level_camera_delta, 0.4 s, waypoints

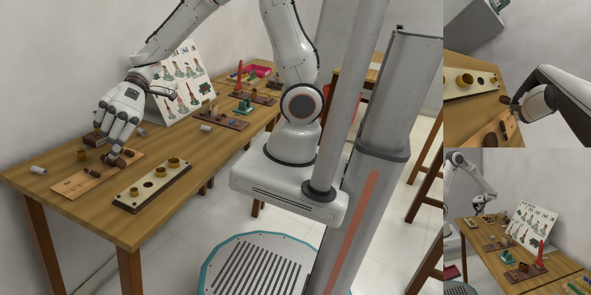R -259 436 704, -38 86 -34, 19 -29 -94, 2, tips 21 50 176, 23 81 178, 9 64 89, -14 61 80, -31 60 72. Base. Camera 535, 4 49 87, 100 -8 0

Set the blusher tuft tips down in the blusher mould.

R557487514492472541498t501508498i501493498m500499500r500500500l501499500 B500500500
